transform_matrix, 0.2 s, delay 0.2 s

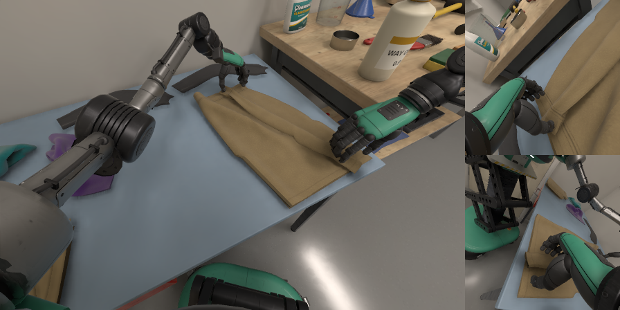R 480 -208 842, -4 9 -99, -47 88 10, 61, tips 15 9 124, 21 84 126, 4 85 125, -13 85 122, -28 87 110. L 731 146 834, 5 5 -100, -62 79 1, 61, tips 15 -9 124, 21 -84 125, 4 -84 125, -12 -85 122, -28 -87 109. Base. Head 12 42. Camera 173 17 1205, 56 15 -81, 20 -98 -4
right matrix: -0.882 -0.470 -0.043 0.480 -0.472 0.877 0.090 -0.208 -0.004 0.100 -0.995 0.842; gripper: 0.061; thumb: 0.015 0.009 0.124; index: 0.021 0.084 0.126; middle: 0.004 0.085 0.125; ring: -0.013 0.085 0.122; little: -0.028 0.087 0.110
left matrix: -0.785 -0.618 0.047 0.731 -0.616 0.786 0.048 0.146 -0.067 0.009 -0.998 0.834; gripper: 0.061; thumb: 0.015 -0.009 0.124; index: 0.021 -0.084 0.125; middle: 0.004 -0.084 0.125; ring: -0.012 -0.085 0.122; little: -0.028 -0.087 0.109
base: 0.000 0.000 0.000
head: 0.208 0.734

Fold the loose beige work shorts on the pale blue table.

right matrix: -0.881 -0.472 -0.029 0.480 -0.473 0.879 0.058 -0.209 -0.002 0.065 -0.998 0.843; gripper: 0.060; thumb: 0.015 0.008 0.125; index: 0.021 0.085 0.126; ring: -0.012 0.085 0.122; little: -0.028 0.087 0.109
left matrix: -0.785 -0.618 0.047 0.730 -0.616 0.786 0.048 0.144 -0.067 0.009 -0.998 0.835; gripper: 0.060; middle: 0.004 -0.085 0.126; ring: -0.013 -0.085 0.122; little: -0.027 -0.087 0.109
head: 0.207 0.734
